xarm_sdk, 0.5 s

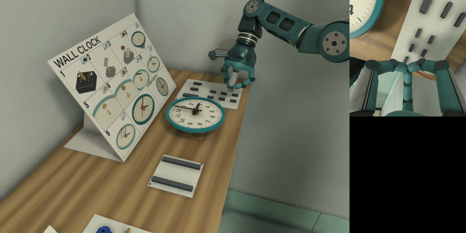R 489 211 918, 13 7 -99, 77 -63 6, 3, tips 0 -9 137, 8 5 137, -10 6 137. Base. Camera -207 576 1354, 79 -19 -58, -24 -97 -2
arm.set_servo_cartesian([489.0, 210.8, 917.8, 176.7, -7.9, 51.2])
arm.set_gripper_position(18)
arm.move_thumb(0.0, -9.2, 136.6)
arm.move_index(8.2, 4.7, 137.0)
arm.move_middle(-9.6, 5.5, 136.9)
base.move(0.0, 0.0, 0.0)

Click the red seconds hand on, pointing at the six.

arm.set_servo_cartesian([457.9, 265.0, 947.0, 185.1, -18.5, 20.0])
arm.set_gripper_position(0)
arm.move_thumb(0.0, -5.6, 133.8)
arm.move_index(1.2, 0.7, 132.0)
arm.move_middle(-2.6, 1.5, 131.9)
base.move(-0.2, 0.0, 0.0)
